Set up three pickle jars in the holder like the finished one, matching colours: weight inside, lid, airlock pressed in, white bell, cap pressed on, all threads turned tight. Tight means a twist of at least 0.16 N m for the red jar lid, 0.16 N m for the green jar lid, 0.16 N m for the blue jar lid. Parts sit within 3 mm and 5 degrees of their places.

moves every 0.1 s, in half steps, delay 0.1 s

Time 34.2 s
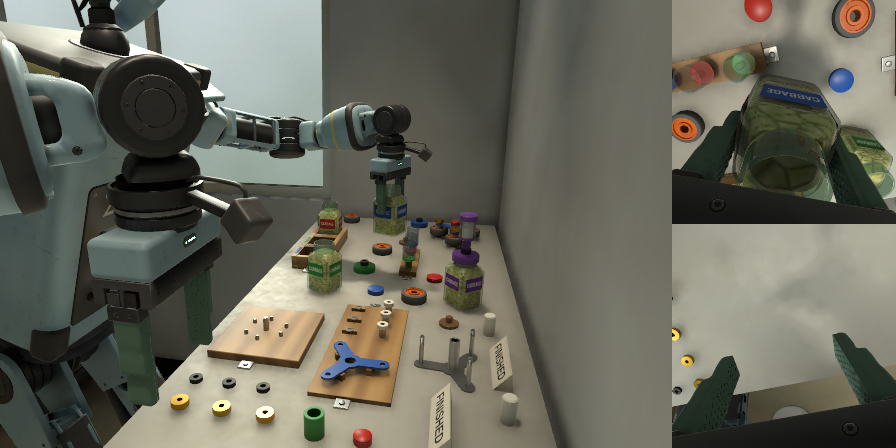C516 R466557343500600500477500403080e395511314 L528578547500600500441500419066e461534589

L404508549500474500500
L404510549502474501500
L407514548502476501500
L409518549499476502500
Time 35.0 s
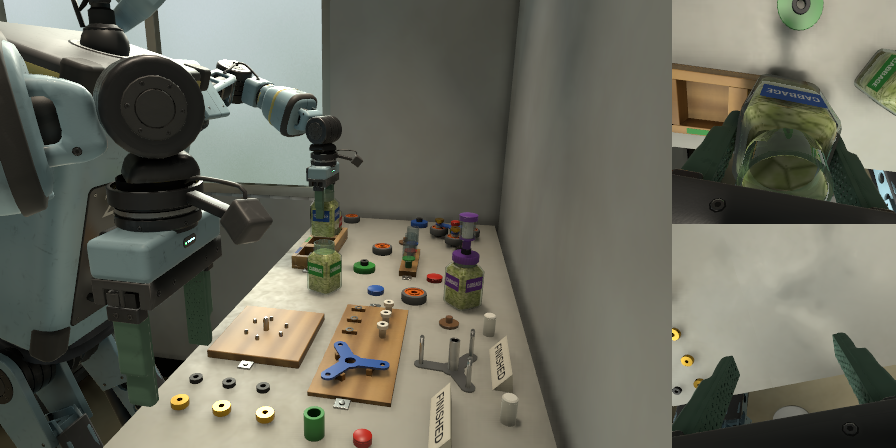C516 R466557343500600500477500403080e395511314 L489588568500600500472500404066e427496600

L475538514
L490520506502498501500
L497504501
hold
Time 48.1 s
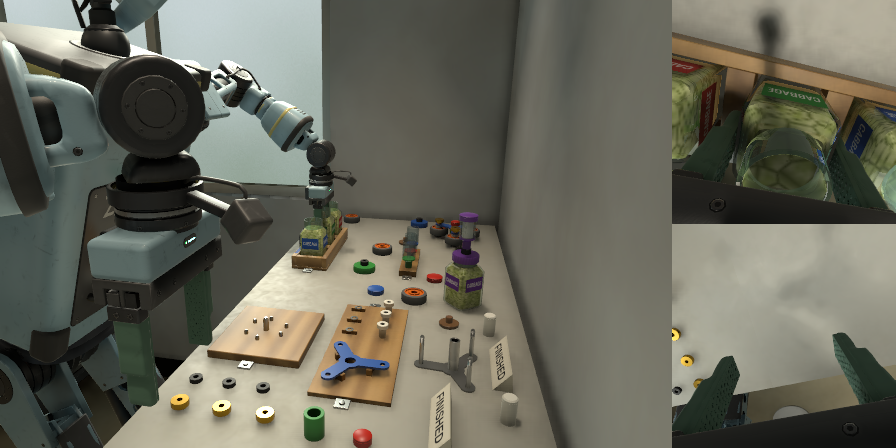C516 R466556343500600500477500403080e395511314 L490604594500600500478500403066e429502601

L500508500
L500506500
L500496500
hold
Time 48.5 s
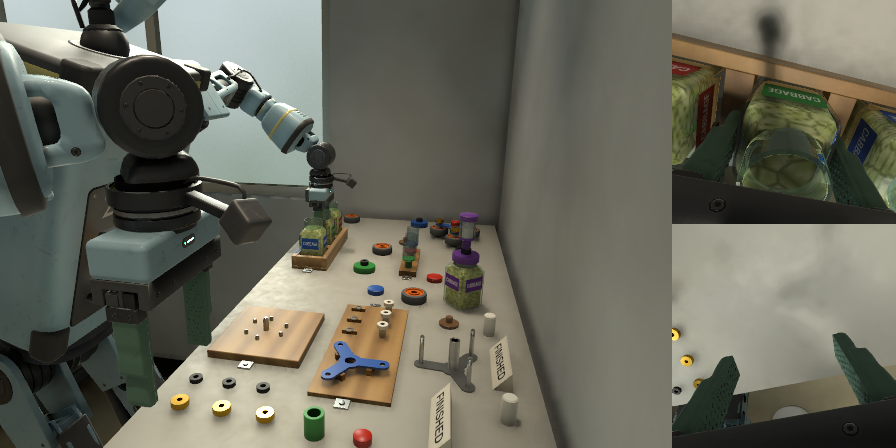C516 R466557343500600500477500403080e395511314 L490606594500600500478500403066e430503601

hold
hold
hold
hold
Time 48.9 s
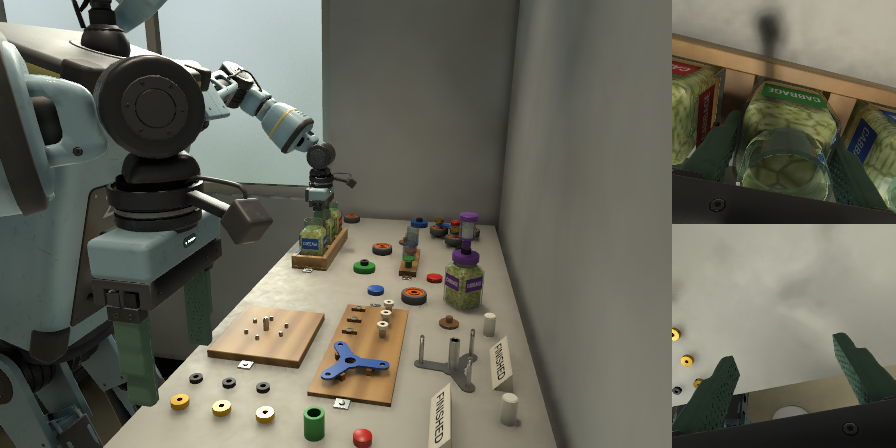C516 R466556343500600500477500403080e395511314 L490606594500600500478500403066e430503601

L500500500500500500512
hold
hold
L498500499
L498484499
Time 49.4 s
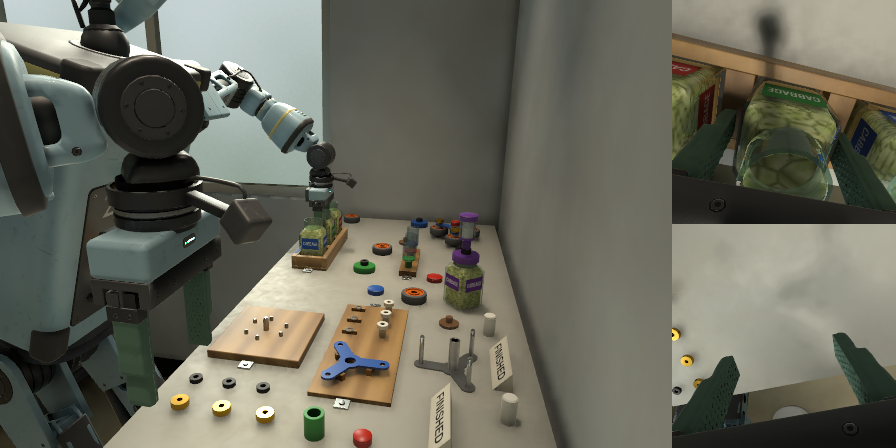C516 R466557343500600500477500403080e395511314 L490605594500600500478500403078e430503601

L498456499
L501430498
L501420498
L518428487498498499462
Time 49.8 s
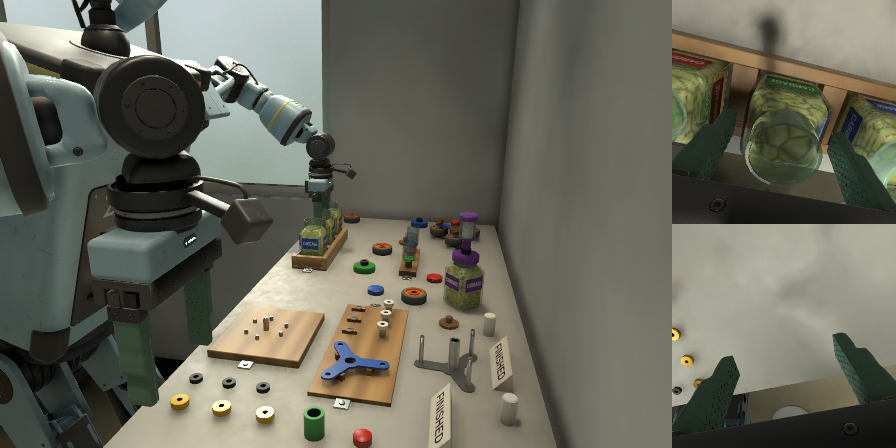C516 R466557343500600500477500403080e395511314 L490595594500600500478500403078e425496600

L546444468498494499500
L575468447497492496500
L599488432498488487500
L610500425497486480500
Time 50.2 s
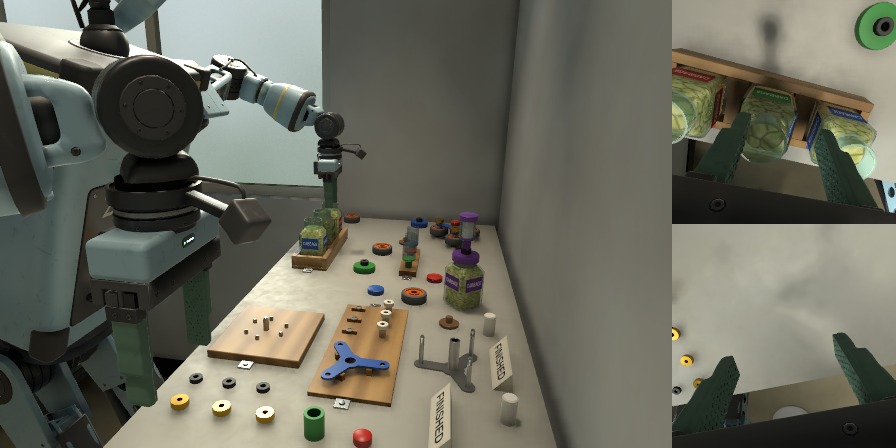C516 R466557343500600500477500403080e395511314 L502584585503600499482500402041e432503601

L614504422497486476500
L614508422497486476500
L613510424499486477500
L615514423499486477500e581596459
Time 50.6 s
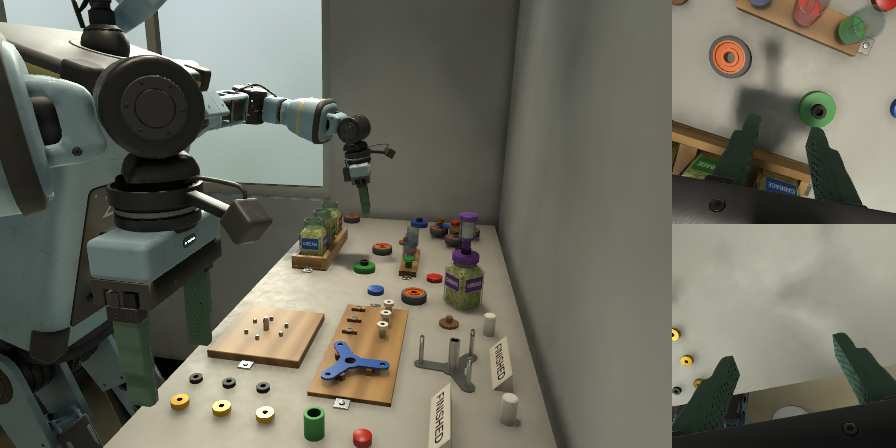C516 R466556343500600500477500403080e395511314 L527586569520598498493500400040e447525597

L615516423500486475500e582584448
L613518424501486480500e587576433
L610526425500486491500e595570414
L604532428499488497500
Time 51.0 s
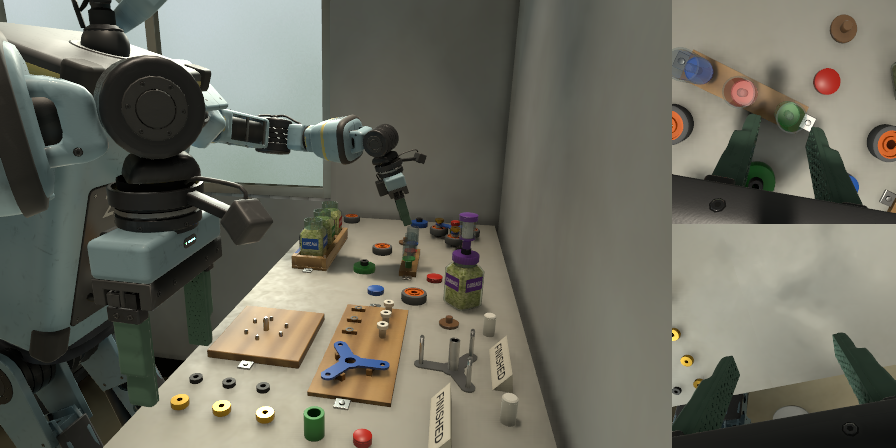C516 R466557343500600500477500403080e395511314 L548589554533594501503500400040e461538588

L594546434501490498500
L572552450503492499500
L543550471503494499500
L519538490
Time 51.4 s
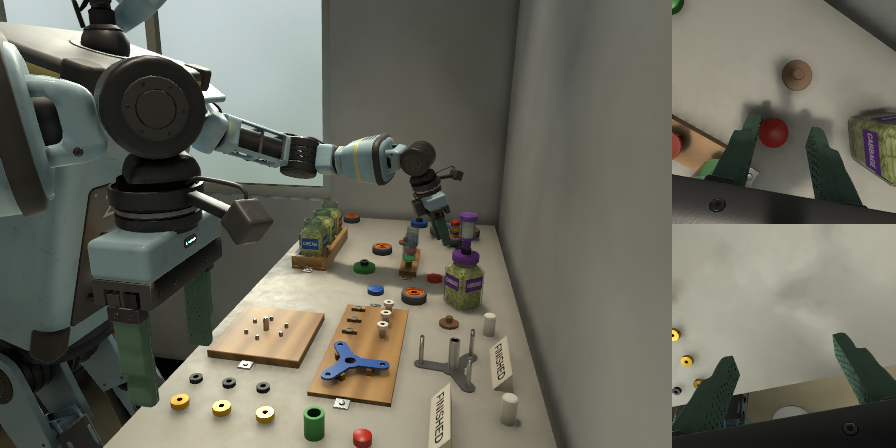C516 R466557343500600500477500403080e395511314 L570599539534594504512500401040e480549565

L507518499
hold
hold
L521520502
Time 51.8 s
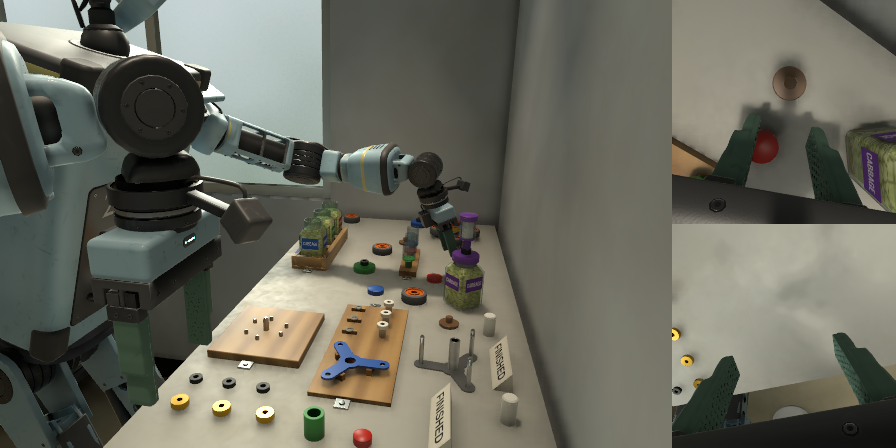C516 R466556343500600500477500403080e395511314 L571602538534594504512500401040e480550564

L546542504
L555554502
L553554503500500500500
L535550503
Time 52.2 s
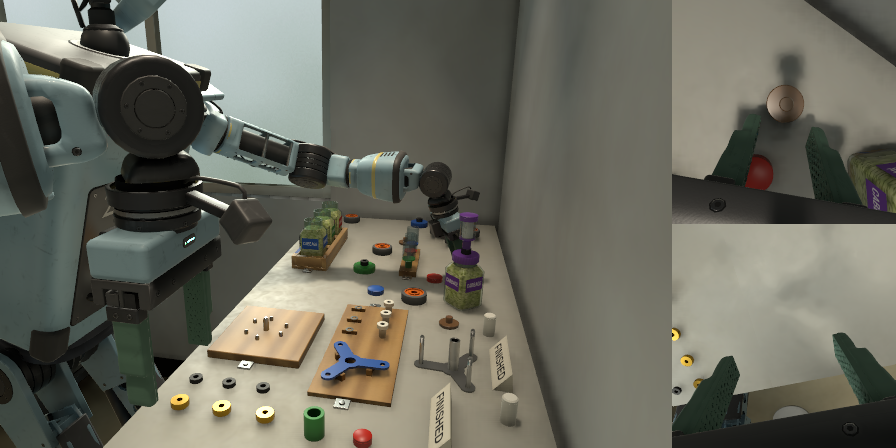C516 R466557343500600500477500403080e395511314 L580611539534594504512500401040e488551550

L515542501
L505528503
hold
hold
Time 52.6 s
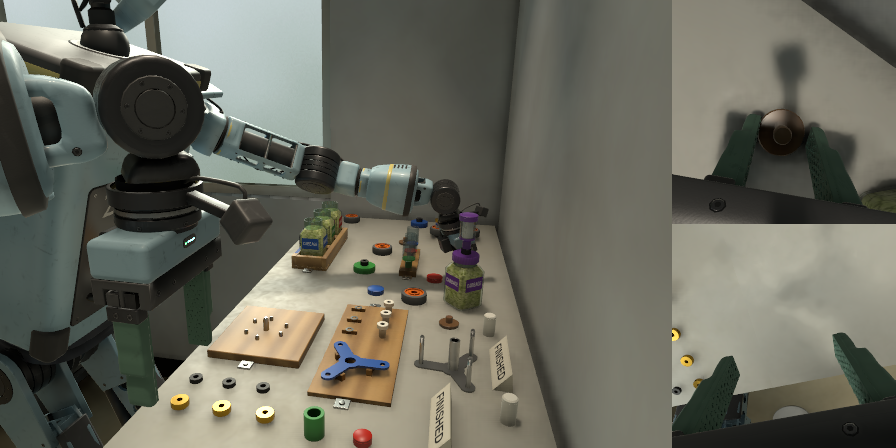C516 R466557343500600500477500403080e395511314 L584619539534594504512500401040e490551543

L500500500500500500467
hold
hold
hold
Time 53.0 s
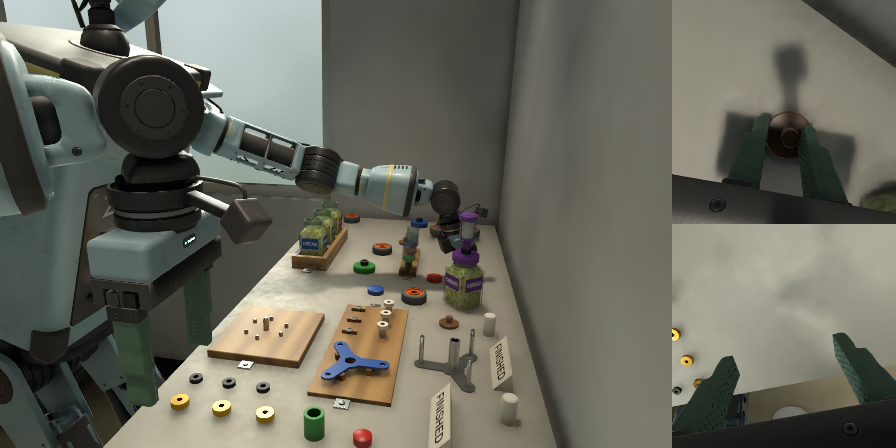C516 R466556343500600500477500403080e395511314 L584619539534594504512500401014e490551543

hold
hold
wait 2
L496472503
L493440505
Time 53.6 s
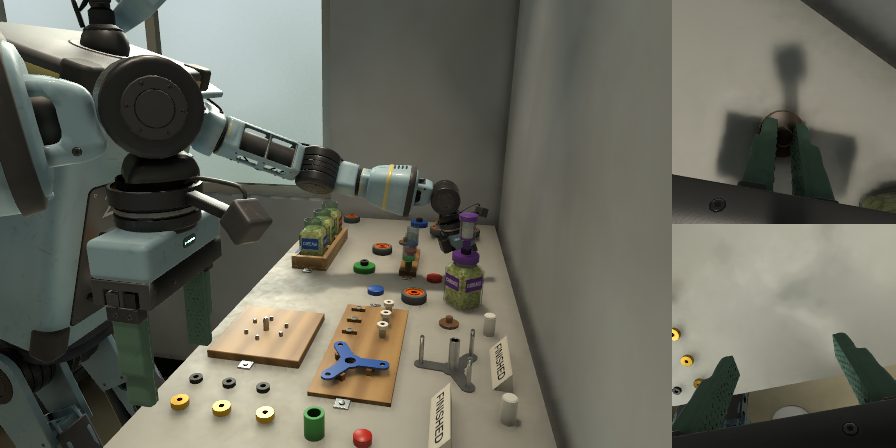C516 R466557343500600500477500403080e395511314 L583617539534594504512500401013e489551545

L484408517
L469396529e475470582
L448398547
L429414562
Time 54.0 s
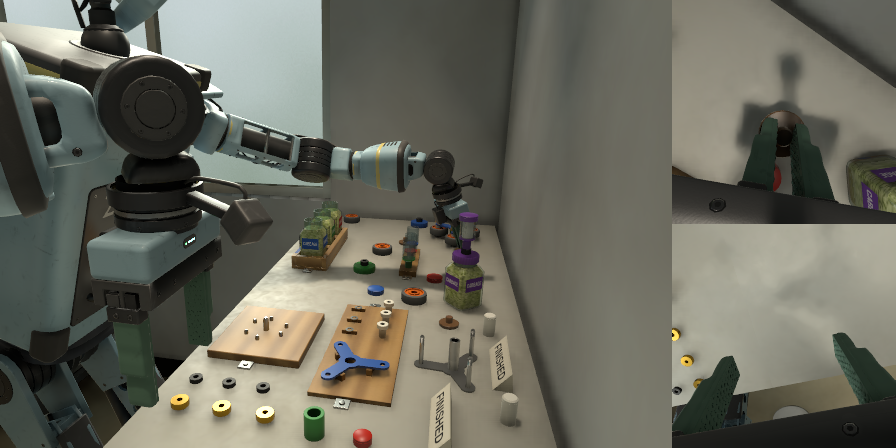C516 R466557343500600500477500403080e395511314 L577596545534594505512500401013e483546562

L418436574
L409454583
L405472586
L404480587
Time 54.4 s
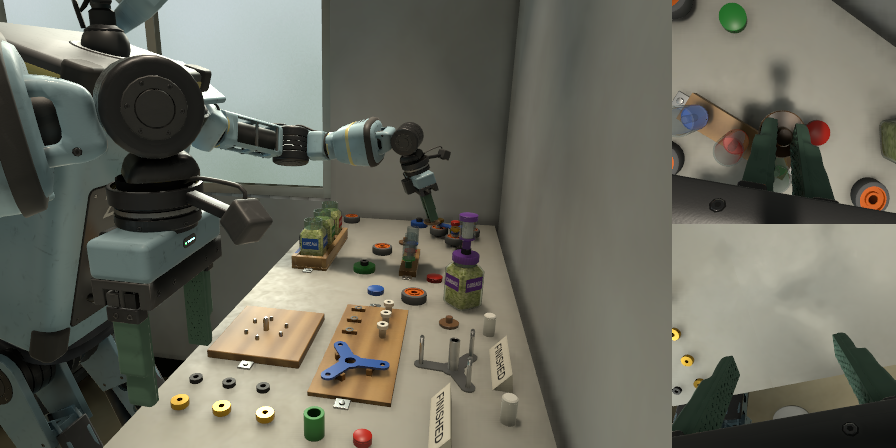C516 R466556343500600500477500403080e395511314 L558585562534594504512500401013e466540584

L404486587
L404486587500500500500
L402486586
L402486586e405374534
